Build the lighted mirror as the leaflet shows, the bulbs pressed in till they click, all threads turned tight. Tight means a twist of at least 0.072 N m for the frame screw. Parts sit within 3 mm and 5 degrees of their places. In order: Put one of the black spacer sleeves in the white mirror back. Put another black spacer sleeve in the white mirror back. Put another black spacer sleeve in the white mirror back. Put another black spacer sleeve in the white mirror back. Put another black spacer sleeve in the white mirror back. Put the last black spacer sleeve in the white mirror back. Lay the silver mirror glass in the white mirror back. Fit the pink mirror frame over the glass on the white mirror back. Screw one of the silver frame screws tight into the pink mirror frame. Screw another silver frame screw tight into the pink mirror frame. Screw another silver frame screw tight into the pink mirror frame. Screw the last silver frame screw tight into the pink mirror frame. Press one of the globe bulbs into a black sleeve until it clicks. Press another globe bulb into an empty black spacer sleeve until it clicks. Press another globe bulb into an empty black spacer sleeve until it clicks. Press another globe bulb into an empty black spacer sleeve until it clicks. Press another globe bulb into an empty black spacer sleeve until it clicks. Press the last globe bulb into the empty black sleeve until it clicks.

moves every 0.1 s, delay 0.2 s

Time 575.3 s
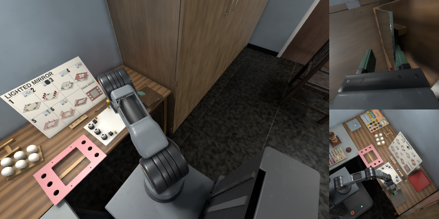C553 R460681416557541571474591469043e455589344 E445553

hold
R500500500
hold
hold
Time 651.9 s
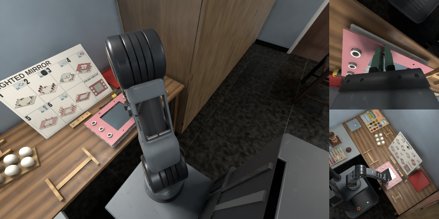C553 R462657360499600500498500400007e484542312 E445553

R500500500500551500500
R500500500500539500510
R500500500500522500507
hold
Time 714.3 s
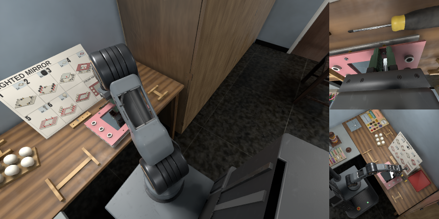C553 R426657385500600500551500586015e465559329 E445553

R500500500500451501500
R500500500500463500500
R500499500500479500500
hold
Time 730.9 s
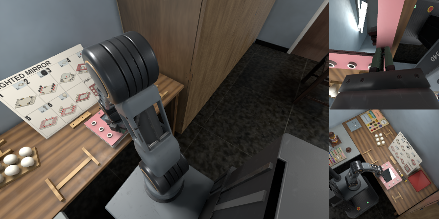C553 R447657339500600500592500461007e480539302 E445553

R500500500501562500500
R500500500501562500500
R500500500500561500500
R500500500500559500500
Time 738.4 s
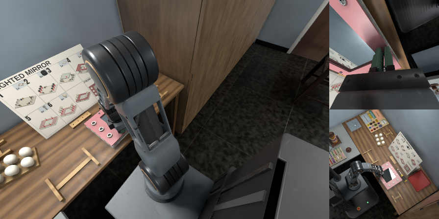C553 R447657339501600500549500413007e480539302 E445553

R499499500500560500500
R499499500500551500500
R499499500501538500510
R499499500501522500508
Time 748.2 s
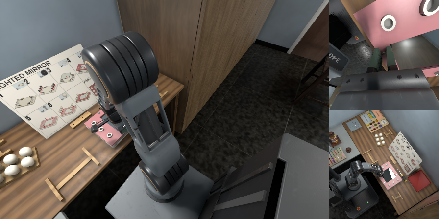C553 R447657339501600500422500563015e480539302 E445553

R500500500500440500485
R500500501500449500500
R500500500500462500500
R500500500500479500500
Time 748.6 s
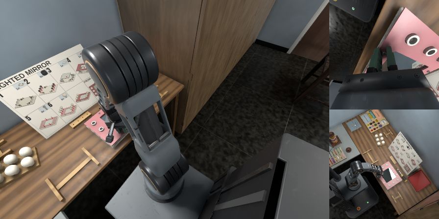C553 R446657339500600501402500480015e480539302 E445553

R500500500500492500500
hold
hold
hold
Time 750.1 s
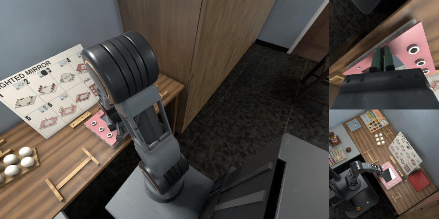C553 R447657339500600501408500460007e480539302 E445553

R500501500500562500500
R500501500500563500500
R500501500500562500500
R500501500500563499500
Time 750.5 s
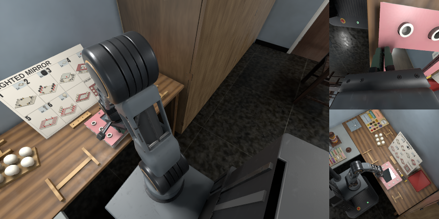C553 R447657339500600500408500540007e480539302 E445553

R500501500500563499500
R500501500500563500500
R500501500500562500500
R500501500500562500500
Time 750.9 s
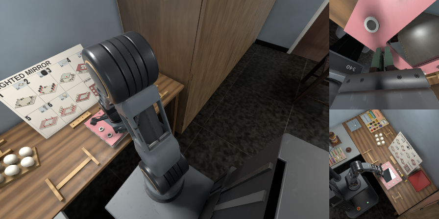C553 R447657339500600500474500596007e480539302 E445553

R500501500500563499500
R500501500500563499500
R500501500500562500500
R500501500501562500500
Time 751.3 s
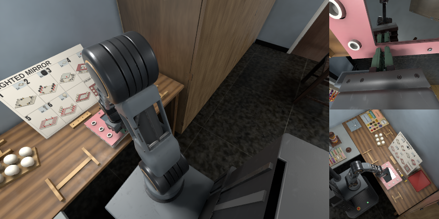C553 R447658339500600500559500581007e480539302 E445553

R500501500501562499500
R500501500500562500500
R500501500500562500500
R500501500500563500500
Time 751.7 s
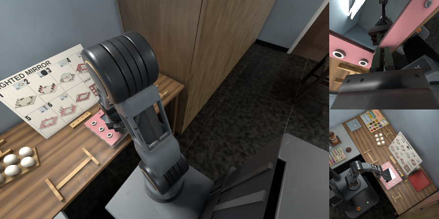C553 R447658339500600501600500506007e480539302 E445553

R500501500500562500500
R500501500500562500500
R500501500500562499500
R500501500500563499500
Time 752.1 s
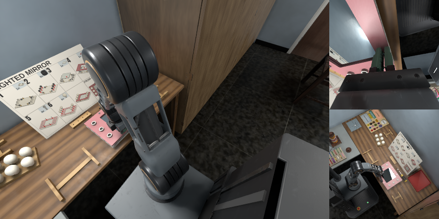C553 R447658339500600500567500426007e480539302 E445553

R500501500500562500500
R500501500501560500500
R500501500501551499500
R500501500500538500510
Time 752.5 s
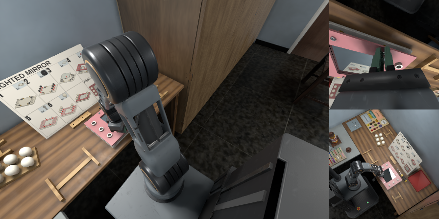C553 R447658339500600500484500401007e480539302 E445553

R500501500500522500508
hold
hold
R500500500500497500500
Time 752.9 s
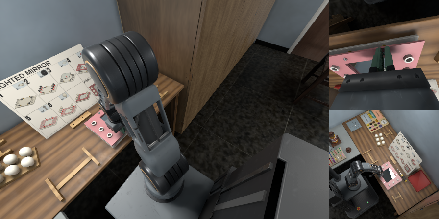C553 R447658339500600500441500419010e480539302 E445553

R500500500500483500500
R500500500500467500500
R500500500500453500500
R500500500500445500500
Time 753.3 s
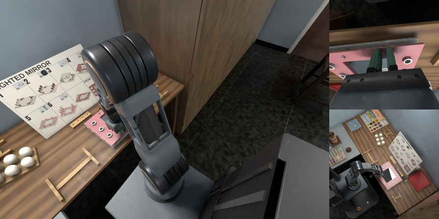C553 R447658339500600500455501411015e480539302 E445553

R500500500499442500500
R500500500499441500500
R500500500500441501500
R500500500500441501500
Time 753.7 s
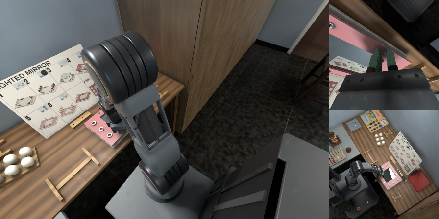C553 R447658339501600500531500405015e479539302 E445553

R500500500500441500500
R500500500500441500500
R500500500499440500500
R500499500499441500500
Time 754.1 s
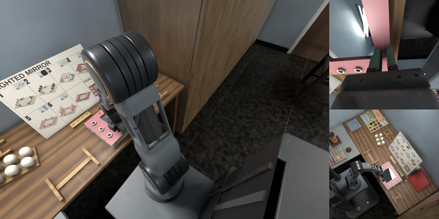C553 R447658339500600501592500460015e480539302 E445553

R500500501500441500500
R500500500500440500500
R500500500500440500500
R500500500500441500500
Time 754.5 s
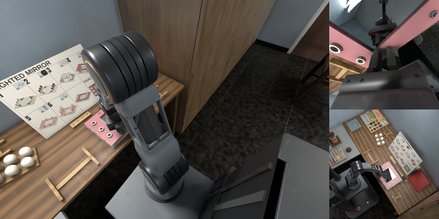C553 R447658339500600501591500542015e480539302 E445553

R500500500500441500500
R500500500499441500500
R500500500499440500500
R500500500500443500485
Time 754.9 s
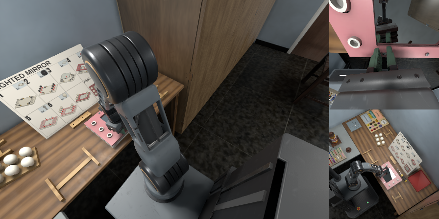C553 R447658339500600501528499596015e480539302 E445553

R500500500500451500500
R500500500500463500500
R500500500500479500500
hold
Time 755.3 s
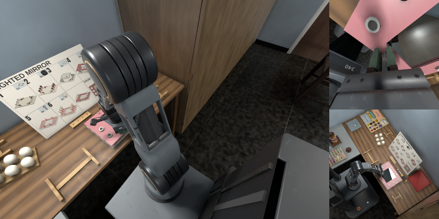C553 R447658339501600501455500589013e480539302 E445553

hold
hold
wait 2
R500500500500517500500
R500500500500534500500
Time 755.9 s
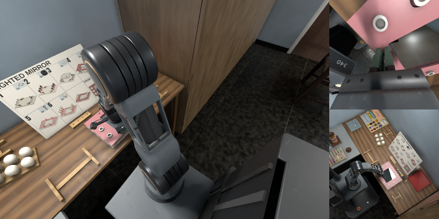C553 R447658339501600501444500583007e480539302 E445553

R500500500500548500500
R500500500500554500500
R500500500500559500500
R500500500500559500500
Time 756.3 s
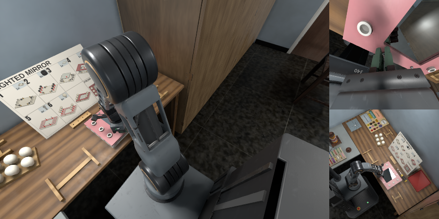C553 R447658339500600501492499600007e480539302 E445553

R500500500500559500500
R500500500500560500500
R500500500500559500500
R500500500500559500500
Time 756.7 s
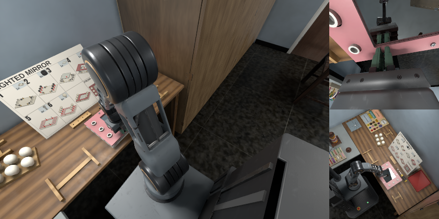C553 R447658339500600500569500572007e480539302 E445553

R500500500500559499500
R500500500500557499500
R500500500500488500500
hold
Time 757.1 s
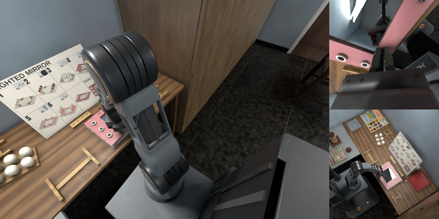C553 R447658339501600500600499496007e480539302 E445553

hold
hold
hold
R500500500500518500500
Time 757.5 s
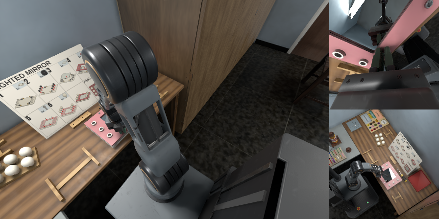C553 R447658339500600500599500517007e480539302 E445553

R500500500500537501500
R500500500500549500500
R500500500500553500500
R500500500500555500500
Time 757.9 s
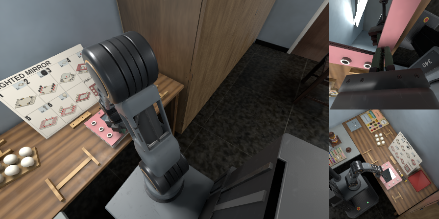C553 R447658339499600500599501483007e480539302 E445553

R500500500500556500500
R500500500500557499500
R500500500500556499500
R500500500500552500500
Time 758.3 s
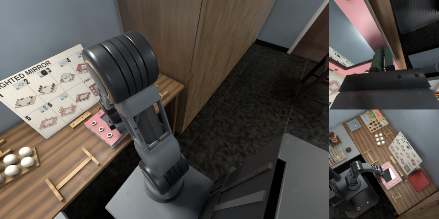C553 R447658339499600500558500418007e480539302 E445553

R500500500500544500500
R501500500500527500500
hold
hold
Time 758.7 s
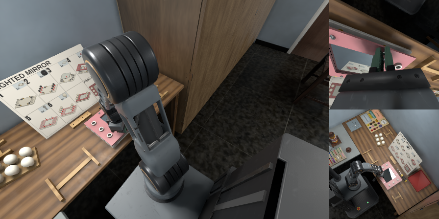C553 R447658339500600500494500400007e480539302 E445553

hold
R500500500500500500510
hold
hold
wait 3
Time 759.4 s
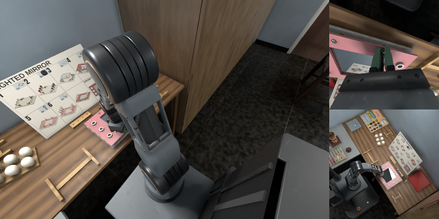C553 R447658339499600500490500401010e480539302 E445553

R500495500
R500486500
R492479497500494500529
R478478491500484500500
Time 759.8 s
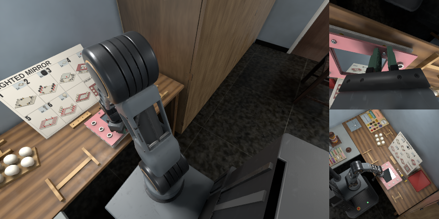C553 R447657339499600500490500401017e480539301 E445553

R463480485500474500500
R454482482500467500500
R449484480499464500500
R447486479499462500500
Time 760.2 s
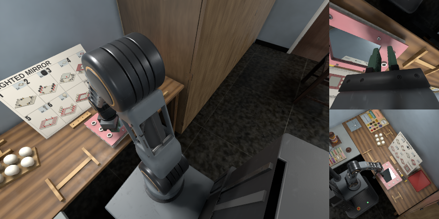C553 R439648335499600501510501400023e482537296 E445553

R446489478500462500500
R446493478500462501500
R446497479499462501500
R447500479499462501500
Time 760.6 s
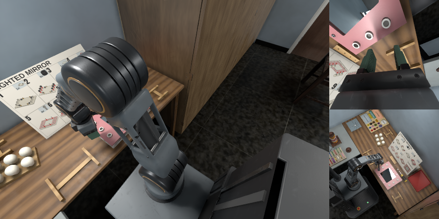C553 R417642326500600501559500419046e475539295 E445553

R446501479500462500500
R446502478500462500500
R446503479499462501500
R447505479499462501500
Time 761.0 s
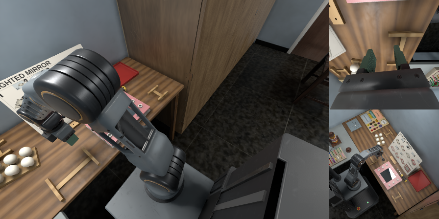C553 R395641317500600501592500462046e461544294 E445553

R447507479500462501500
R447508479500462501500
R449509480499465501500
R455509483499469500500
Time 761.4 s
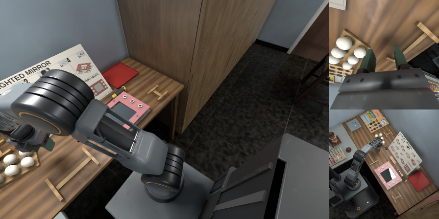C553 R373643308500600500599500516046e447554292 E445553

R466511487500476500500
R480515493500485501500
R491514497500493501500
R497508500
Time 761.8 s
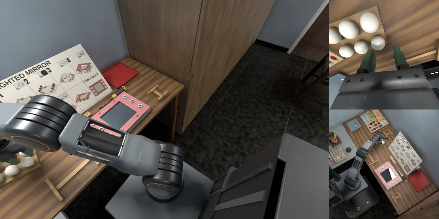C553 R355646301500600500582500557046e434568290 E445553

hold
hold
hold
R500506499
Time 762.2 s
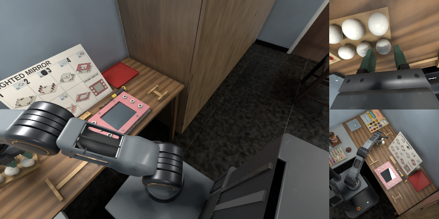C553 R352650300500600500579500562046e431572290 E445553

R499512499500501500500
R499517499
R499517500
R501516500
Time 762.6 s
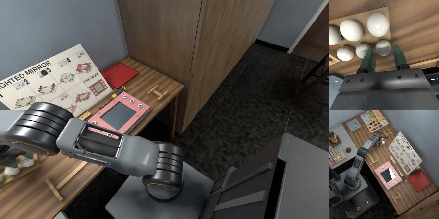C553 R352652300500600500579500561046e431573290 E445553

R500513500
R500507500
hold
hold
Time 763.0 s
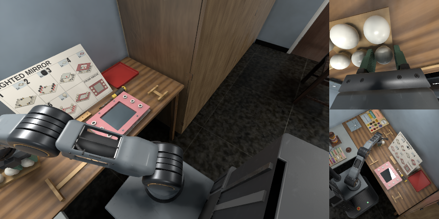C553 R352659299500600500579500561046e429575290 E445553

R500500500500500500493
hold
hold
hold
R500500500500500500493
